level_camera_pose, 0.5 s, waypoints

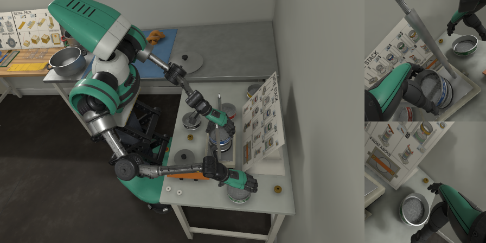R 74 1027 475, 0 100 0, 100 0 -3, 96, tips 15 -24 116, 21 118 117, 4 119 118, -13 119 114, -27 113 96. L 25 971 718, 1 100 -1, -95 1 32, 96, tips 16 13 123, 21 -106 124, 4 -105 125, -13 -101 122, -28 -98 106. Base. Camera 1113, -12 76 64, 99 16 0
R519757369500600500600500497096t500500500i500500500m500500500r500500500l500500500 L506743429501600499405501532096t500500500i500500500m500500500r500500500l500500500 B500500500

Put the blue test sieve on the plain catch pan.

Rt500501500l499502498 L507746430500600499405501532089t499470505i499517504m502511501r500503500
